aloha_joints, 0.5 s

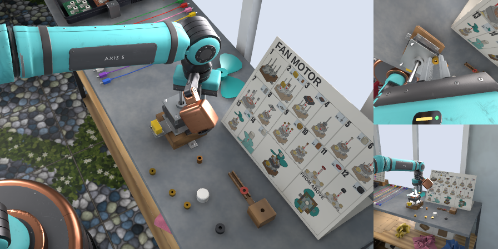R joints -9 6 98 0 75 124, 713 98 128, 1 -1 -100, 91 -42 1, 16. Camera 542 -517 926, 13 57 -81, 97 -23 0
[-0.152, 0.111, 1.707, -0.008, 1.309, 2.163, 0.14]

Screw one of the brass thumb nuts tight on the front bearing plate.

[-0.151, 0.114, 1.704, -0.001, 1.320, 2.921, 0.26]
